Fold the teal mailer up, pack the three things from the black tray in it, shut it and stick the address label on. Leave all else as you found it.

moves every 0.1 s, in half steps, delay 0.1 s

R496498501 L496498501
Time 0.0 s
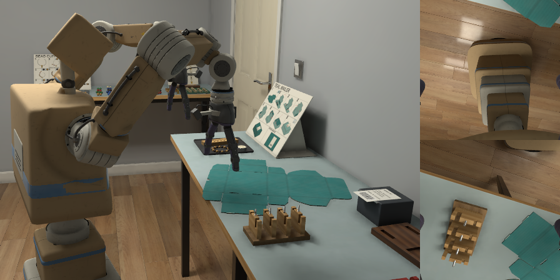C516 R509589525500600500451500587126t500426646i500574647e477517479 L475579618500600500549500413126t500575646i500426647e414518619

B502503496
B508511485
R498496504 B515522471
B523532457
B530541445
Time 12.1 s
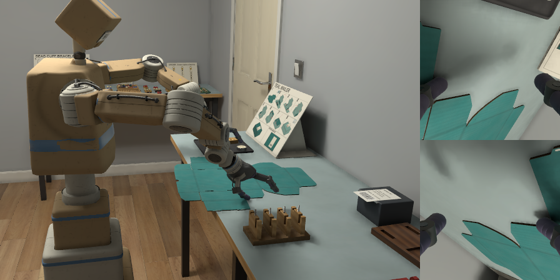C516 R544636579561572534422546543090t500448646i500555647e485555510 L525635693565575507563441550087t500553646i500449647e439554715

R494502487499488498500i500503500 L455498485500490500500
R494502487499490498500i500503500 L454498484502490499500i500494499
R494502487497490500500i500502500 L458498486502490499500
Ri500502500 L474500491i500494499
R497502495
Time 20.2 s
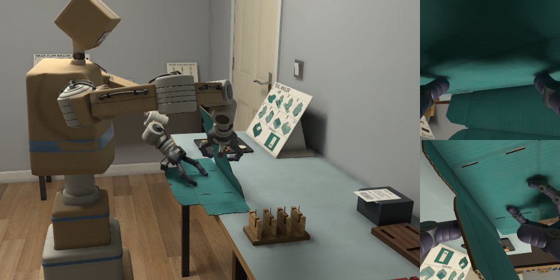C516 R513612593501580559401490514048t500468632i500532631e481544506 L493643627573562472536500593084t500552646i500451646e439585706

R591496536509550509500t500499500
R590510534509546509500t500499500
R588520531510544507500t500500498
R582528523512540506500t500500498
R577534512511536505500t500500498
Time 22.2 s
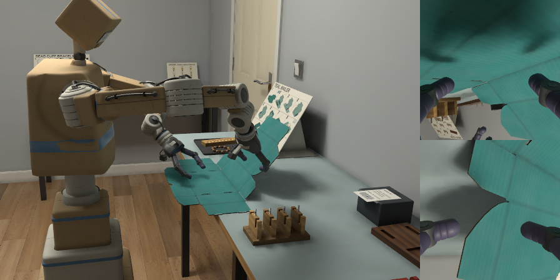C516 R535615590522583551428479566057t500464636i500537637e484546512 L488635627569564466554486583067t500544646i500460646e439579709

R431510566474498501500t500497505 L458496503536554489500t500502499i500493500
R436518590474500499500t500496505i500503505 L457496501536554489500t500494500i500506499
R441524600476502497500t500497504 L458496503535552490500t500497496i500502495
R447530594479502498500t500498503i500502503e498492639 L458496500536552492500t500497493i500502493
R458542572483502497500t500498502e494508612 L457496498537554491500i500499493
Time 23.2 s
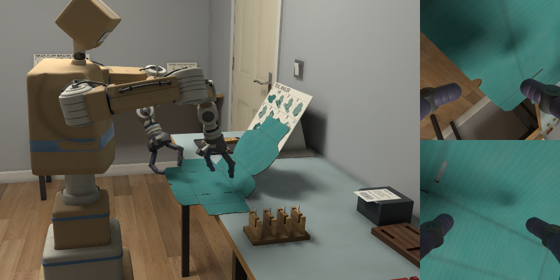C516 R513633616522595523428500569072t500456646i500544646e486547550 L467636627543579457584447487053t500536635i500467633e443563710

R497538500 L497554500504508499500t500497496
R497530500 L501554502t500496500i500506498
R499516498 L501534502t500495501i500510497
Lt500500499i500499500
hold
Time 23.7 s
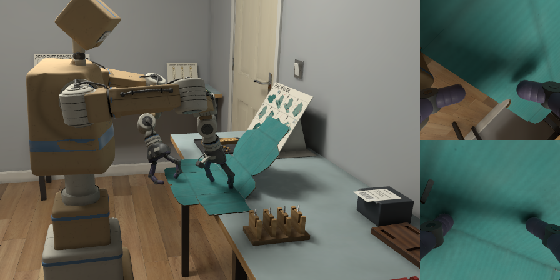C516 R513642616523594524428500569072t500455646i500544646e487553551 L466647627540581458581447476043t500532633i500472630e441573710

R498510497i500500501
Rt500500501
hold
Ri500500502
L500498497
Ri500501502
hold
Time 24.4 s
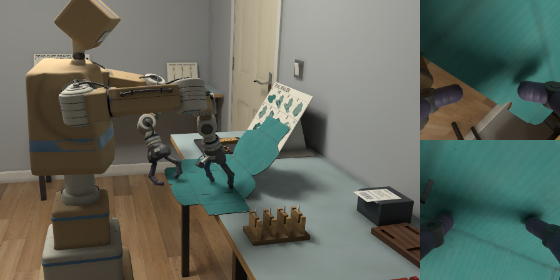C516 R513642616523594524428500569072t500455646i500543646e487553551 L466648627541581457581447476049t500533631i500468631e440573710

hold
L517496503
L532496504
L538492505501498502500e508480494
L535486505500494507500
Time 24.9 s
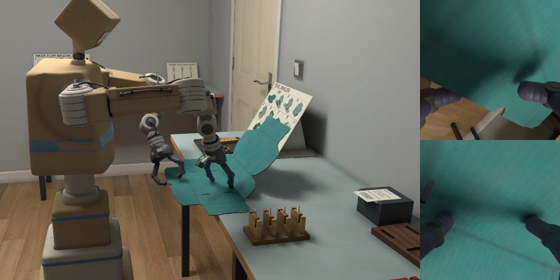C516 R513642616522594524428499569072t500456646i500544647e487553551 L470647627540581457581447476049t500533631i500468631e441573710

L526474506499490520500
L515462504500484532500
L513458505502480538500
Ri500502501 L517462507502478540500
L521466509503478539500i500504499
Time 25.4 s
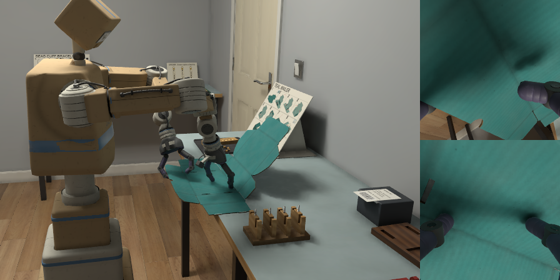C516 R513642616522594524428499569072t500456646i500544647e487553550 L476642629528588461592464485052t500533631i500464632e445563706

L527470510505478538500i500506498
Rt500499500 L533472511505478535500i500508497
L536474513506478530500i500509497
R498512497497500500500 L542476514506478523500i500510496
L546482514506480515500i500510496
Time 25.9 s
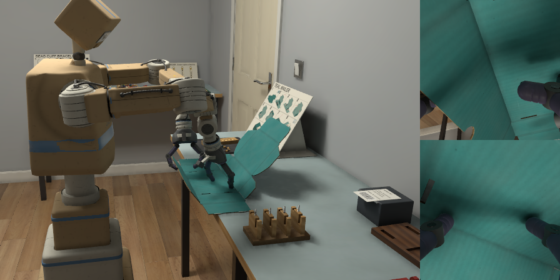C516 R513642616522594524428499570072t500456646i500544646e487553550 L482636632506594468600495504053t500533631i500463632e449555698

L549490514504484509500i500510496
Rt500499500 L550498516505484507500i500510497
L549508517506484505500i500510497
L541512513505488504500
L506500501502500499500i500509497
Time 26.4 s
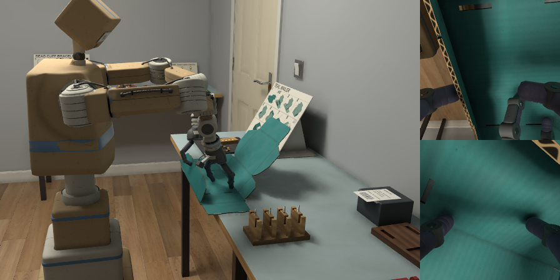C516 R513642616523594524429499570072t500456646i500544647e487553551 L494635636501596472598505519050t500533631i500467631e452553688

L469486490498510494500
L446486482496516491500
L440496481495518489500i500503499
L440506484494520487500i500501500
L447512494494518485500i500499501
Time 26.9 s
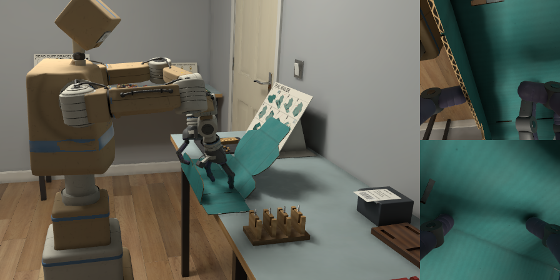C516 R513642616523594524429499570072t500456646i500544647e487553550 L488634634503595471599500512043t500533631i500474628e450554694

L457514526496506491500i500498502
L466512559496492498500i500496502e465506569
L476508581496484505500i500495502e458502572
Rt500498501 L478508589497480507500
L478510589499478508500
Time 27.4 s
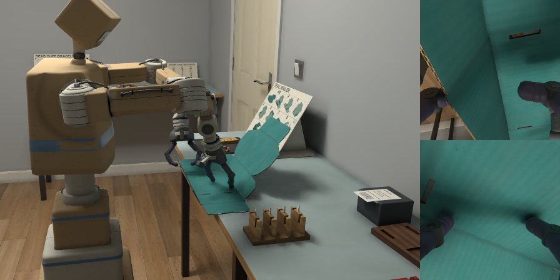C516 R513642616523594524429499570072t500456646i500544647e487553551 L478637643509594467599495511046t500533631i500471630e443556710

L479510584499480508500
L488504555499488506500i500499500
Ri500503500
Rt500499500
L499498496
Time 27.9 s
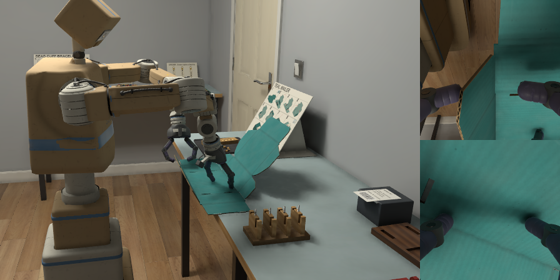C516 R513642616523594524429499570072t500455646i500543647e487553551 L474639660509594467597500524048t500533631i500468631e433558721

hold
hold
L523486505500502500500
L550474509500504500500
Ri500503501 L562470498500510497500
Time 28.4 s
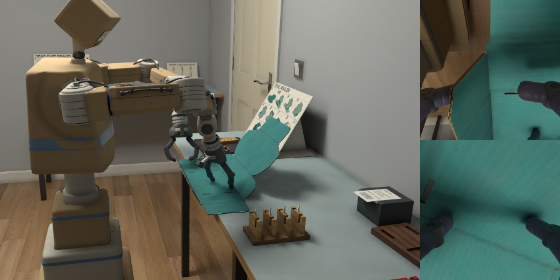C516 R513642616523594524429500570072t500455646i500544646e487553551 L477638661508594467597500523049t500533631i500468631e434557721

L559474480503518493500
L551480464504532488500
L544486454504544482500
L531492451504548482500i500502500
L521496451504550482500
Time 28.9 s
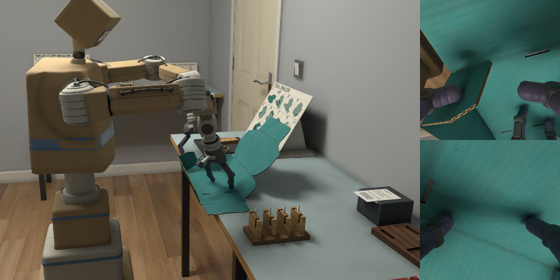C516 R513642616523594524429500570072t500456646i500544646e487553551 L491633654508594467600491497050t500533631i500466631e442553710

L511500450505550479500
L506502449505550479500i500502499
L498502452504550482500
Rt500498500 L492504454504550482500
L485506454503550480500
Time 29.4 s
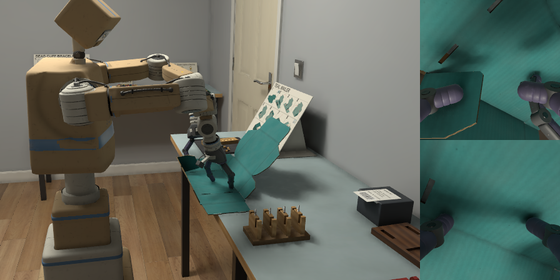C516 R513642616523594524429500570072t500456646i500544646e487553551 L493634642507594467585477453048t500533631i500468630e448551699

L479508456503550480500
L473510455504550482500e508490477
L471510462504544485500i500500501
Ri500503502 L491500491500508497500
L519490526498468511500
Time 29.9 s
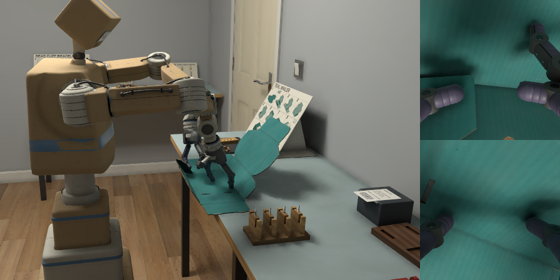C516 R513642616523594524429499570072t500456646i500544646e487553551 L488637632508594467555468422048t500533631i500469631e450549694

L527488545496448518500i500499501
L522490548495444521500
Ri500503501 L515494548495444521500
L509496547494444519500i500499500
Rt500499501 L500498549496444518500
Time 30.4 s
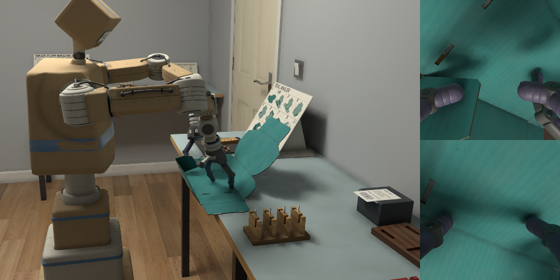C516 R513642616522594525428499570073t500455646i500544647e487553550 L494635643508594467587477457048t500533631i500468632e448551699

L494498551497444520500
Ri500503500 L491500553495444521500
L492500555494442519500
L510496559493434517500
Rt500499500 L533490560492426516500
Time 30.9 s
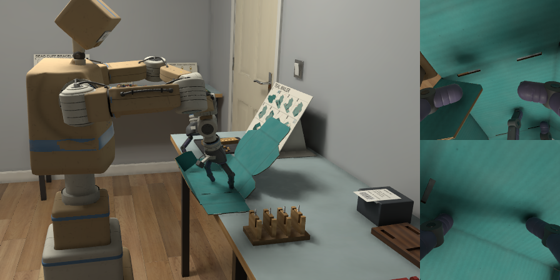C516 R513642616523594524429500570073t500455646i500544647e487553551 L493635657509594466599493507049t500533631i500467631e443554709

L553488561492420516500
L562490559493420515500
L567500553494428512500
L566512541494442509500
Rt500500501 L560528512498464504500
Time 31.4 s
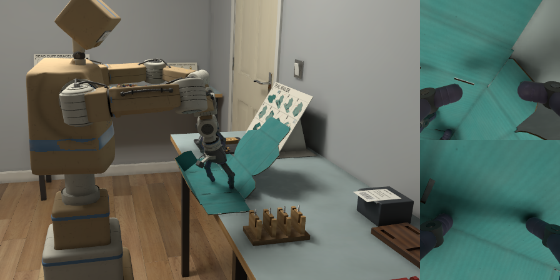C516 R513642616523594524429500570073t500455646i500544646e487553551 L508634672519593469573508568049t500533631i500467631e443556710

Rt500501500 L546536482
L525526460
L504508450500502497500
L478482459
L460464467
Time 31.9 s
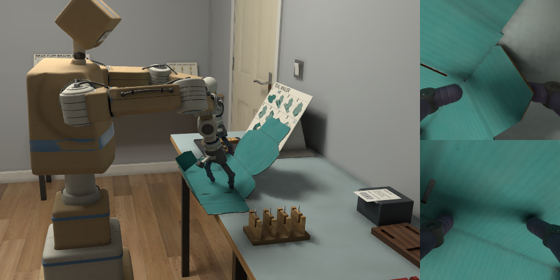C516 R513642616523594524429500570073t500455646i500545646e487553551 L516640666521593470565509575049t500533631i500467631e449561698

Ri500502501 L455458464498494501500
L461466452498490504500
L473478438495482506500t500499499
L484488433493474510500t500498499e516498471
L499498430490464514500
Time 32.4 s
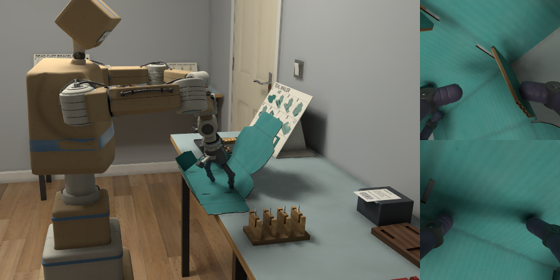C516 R513642616523594524429499570073t500455646i500544646e487553551 L507632655522593470557513581050t500534631i500467631e446559704

L513502435490456514500
Ri500502501 L526510443489452515500
L534514451489450515500
L542516463489450515500
L538514473489456513500
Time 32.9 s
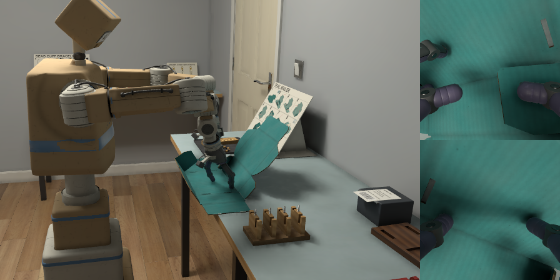C516 R513642616523594524429499570073t500455646i500544646e487553551 L513635640521593470517526595049t500532630i500467631e452561689

L503500498498494501500
L467486519508532487500
Ri500501501 L450482540513554481500
L450486550513558481500
L461492562513556484500
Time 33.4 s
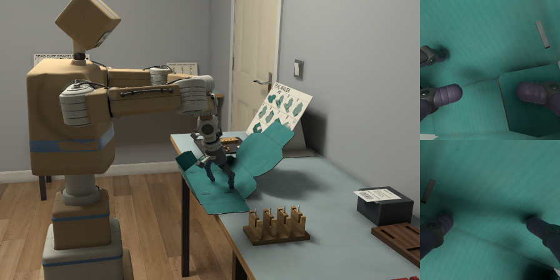C516 R513642616523594524428499570073t500455646i500544646e487553551 L510634643522593471531522592048t500532630i500467631e451561691

Rt500501501 L468492572510552486500t500501501
L461472577502550486500
L448448571492544486500i500501500
Ri500501501 L436440565484528487500t500500499i500501499
L433450557477506492500t500500501i500501500e413500596
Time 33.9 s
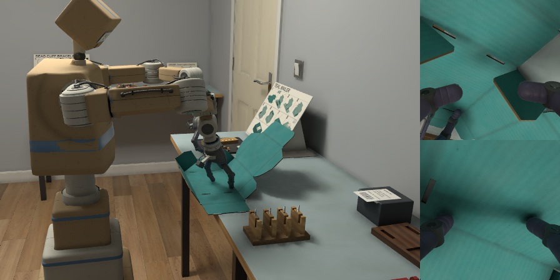C516 R513642616523594524429500570073t500455646i500544647e487553551 L499627661522590463569512571049t500533631i500468631e440558713

Rt500501500i500501501 L437474550470474496500t500498500i500504499e402522589
L442498546465446503500t500499500i500499500e389536581
L445512544463430507500t500498500i500503499
L446516541463426509500t500500499i500499500
Rt500502500 L446522541460430513500
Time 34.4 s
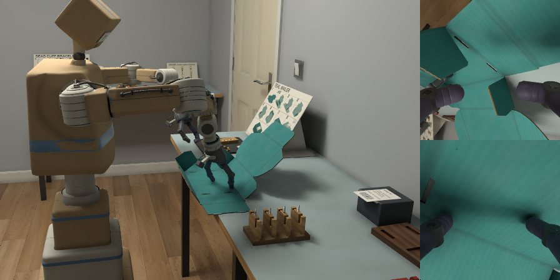C516 R513642616523594524428499570073t500455646i500544647e487553550 L484624674540578452540532586045t500531631i500470631e414563736

L444532542455436520500t500500499i500499500
L441550544446444528500
L443558541445458534500
L462540527463476524500
L484514509
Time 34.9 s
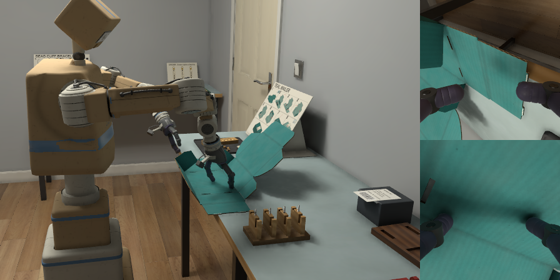C516 R513642616523594524428499570073t500455646i500544647e487554550 L470635685549568445485569571046t500531630i500469631e388569742

hold
L499498498
Rt500502500 L499502498
L501520494
L502538489
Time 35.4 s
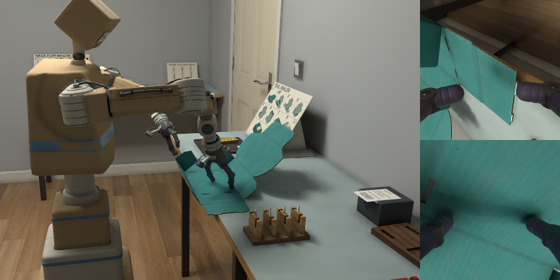C516 R513642616523594524428499570073t500455646i500544647e487554550 L469636686549567443484571569046t500531630i500469631e386569743

L504546485500500500500
Rt500503500 L507542483
L516526474
L524510468
L529492465
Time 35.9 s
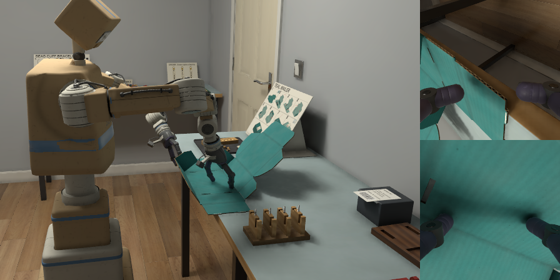C516 R513642616523594524428499570073t500455646i500544647e487554550 L472646681548566443484571569046t500531630i500469631e391575741

L526476471499498498500
L517452483
L509434491498498497500e502472506
L513424491498496494500
L522424487497492492500
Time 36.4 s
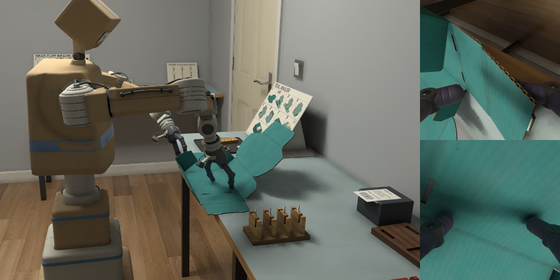C516 R513642616523594524428499570073t500455646i500544647e487553550 L478636676551565443484572568046t500532630i500469631e395574740

L529430482490490490500
L533432477484490487500
L536436472478490486500
Ri500500501 L537442466477490485500t500499500
L539448462475490486500
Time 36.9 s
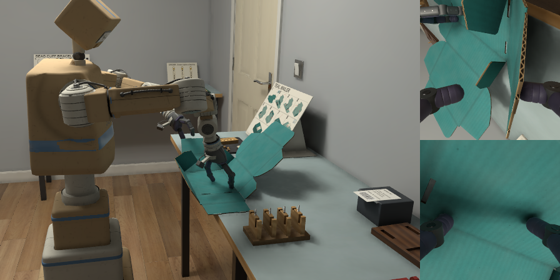C516 R513642616523594524428499570073t500455646i500544647e487553550 L486619671561552441486581557047t500532630i500469631e396572741

L540452457474490487500
Ri500500501 L540460449474488487500
Ri500499500 L539466441472486485500
L534474434471486486500
L529482433475488489500t500499500e540546469
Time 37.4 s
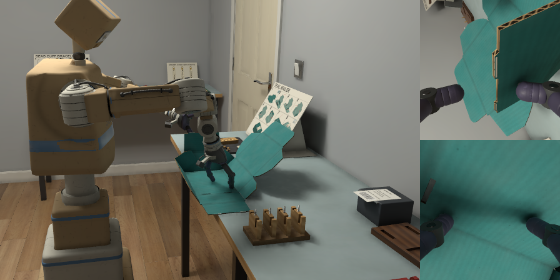C516 R513642616523594524428499570073t500455646i500544646e487553550 L497608659573530438491593535046t500531630i500469631e402579737

L523494432491494494500
L516506437508500501500
L513518439522502507500
L510522449529502506500
Ri500499501 L500500490523500505500t500501501
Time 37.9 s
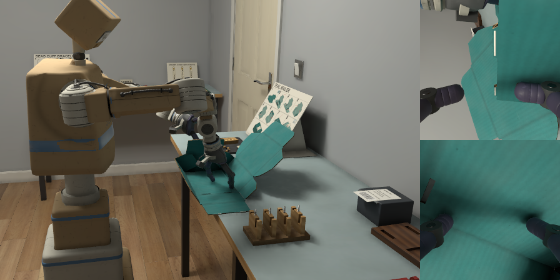C516 R513642616523594524429500570073t500455646i500544646e487553551 L503610643575530441491593537044t500530630i500469631e415585730

L490476531518500504500t500502501
Rt500503501 L484462550522500507500
Ri500499502 L485458545533500508500t500504502i500498501
L491444526545500512500
R497502495t500503500i500498501 L499436508554504513500t500505505i500496504
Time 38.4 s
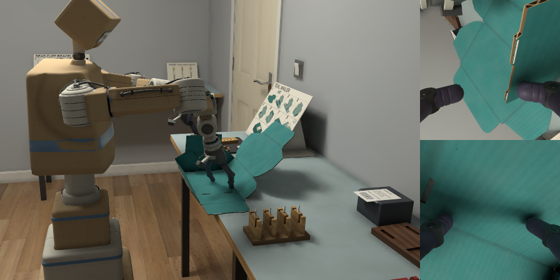C516 R513642616523594524429500570072t500455646i500544646e487553551 L501604651572547450487581557048t500533631i500468631e418574732

R495464493t500506499i500492499 L509460491556516514500t500503503
R495418493t500511499i500483498e494444495 L513494481556532517500t500503504i500496505e574412435
R495388493499498498500t500517497i500474494 L515512472556540519500i500498503
R490392485500492500500t500515497i500478494 L515516470554542518500t500501503i500497505
R475422469500478500500t500495494i500509495 L514520468554544518500t500501502i500498503
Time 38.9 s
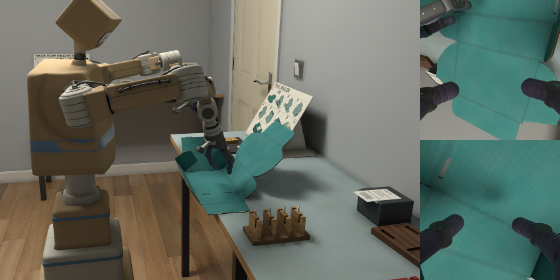C516 R512626615523594524427500569039t500469645i500525644e486544549 L503600647555576465498543590058t500538636i500463636e435550719

R461460449500462500500t500493500i500509501 L514522468552542517500t500502503i500497505
R446494431500446500500t500487498i500517496 L512528469546538516500t500502503i500498503e545452390
R434516417501434502500t500497494i500506494 L513536474541532513500t500503504i500498504e533464398
R428528409501428502500t500499494 L510548483531524510500e525490418
R428532412501428502500t500502495i500500494 L505564489521516505500t500503503i500498503
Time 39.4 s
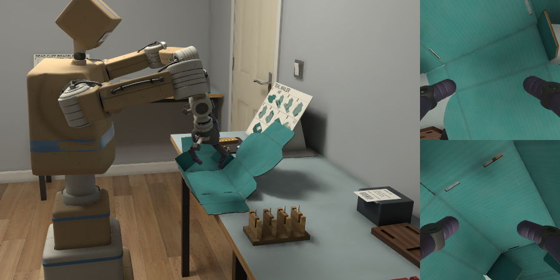C516 R500621600511594532405500533055t500462639i500534637e486538529 L507609641534593485527506596065t500541641i500459642e447538693

R431534417500430500500t500502497i500499495 L501578494511508502500t500502502
R441538427500436500500i500498496 L497586500t500502503i500498503
R466544448501452502500t500501497i500499497 L497588502i500499502
R494550470500470503500t500502497e500524490 L497584502
R519556492498486501500t500504497i500497499e510528510 L498568501
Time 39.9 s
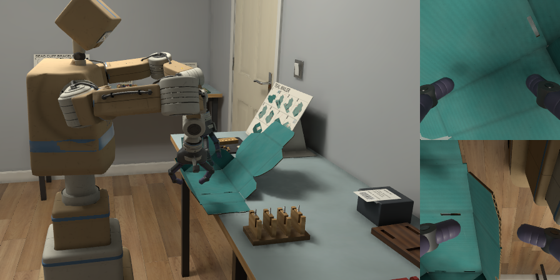C516 R487632582493594534402500480051t500465634i500532631e482545508 L508630640531595490532500595071t500544645i500456646e452548686

R528554505t500504501i500492498e513534525 L497552502
R519536506t500499501i500500501 L496540501
Rt500499498i500502500 L496532501
Rt500499498 L496518501
Rt500501498 L497510502
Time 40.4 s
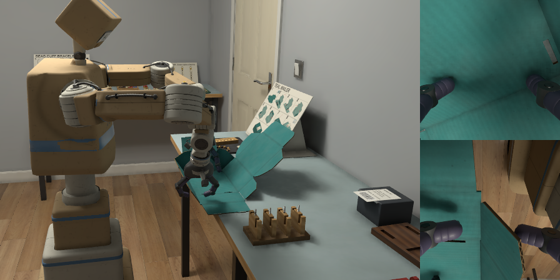C516 R491641582492594533403500476047t500467632i500530631e484551511 L508642639531594489532500595071t500544646i500457646e453557686

Ri500501500
Li500499501
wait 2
R501498502
R502498503 Lt500500501
hold
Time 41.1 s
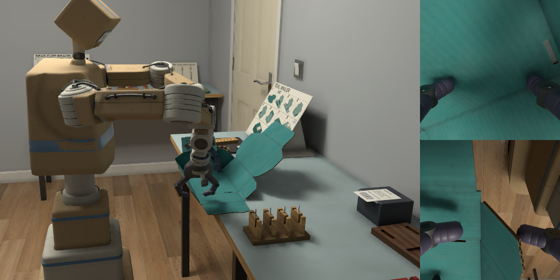C516 R492641582492594533403500477048t500468631i500532630e484551511 L508642639531594489532500595071t500544645i500457646e453557686

Li500498502
hold
Lt500501500
R511488505
R530470511
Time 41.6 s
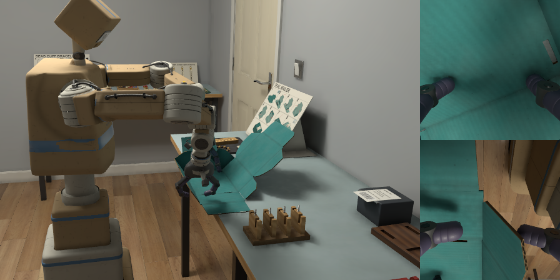C516 R492641582492594533403500477048t500468631i500532630e484551511 L508642639531594489532500595071t500544646i500457646e453557686

R543460523500496497500
R544462538501488494500
R538468549501476492500
R526476560504464488500 Li500497501
R512486562504454482500
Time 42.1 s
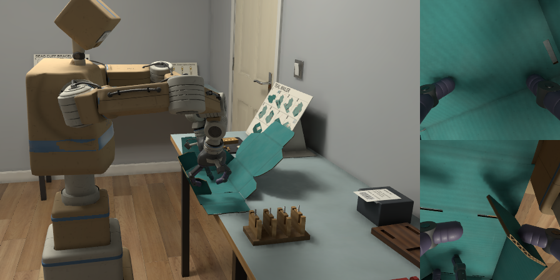C516 R502634590492594533406504465049t500468631i500533631e486547519 L508642639531594489532501595071t500544646i500457646e453557686

R502492558503450480500
R493498552503450480500i500498500
R488500548506450481500
R482502544506448481500e498492543 Li500497501
R475504540504448482500i500498500e497490541
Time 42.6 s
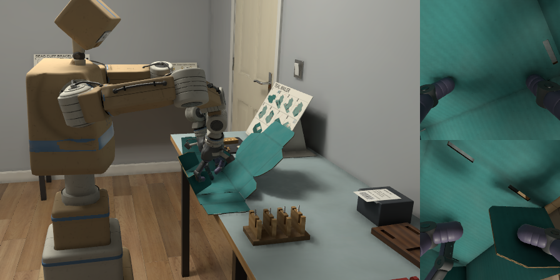C516 R502633604492594533433520429048t500468631i500532631e487545533 L508642640531594489532501595071t500544646i500457646e453557686

R469506536504450482500
R467506533506450481500
R460510531506450481500 Lt500502501
R455512527503448480500
R470508514502472489500 Li500496502
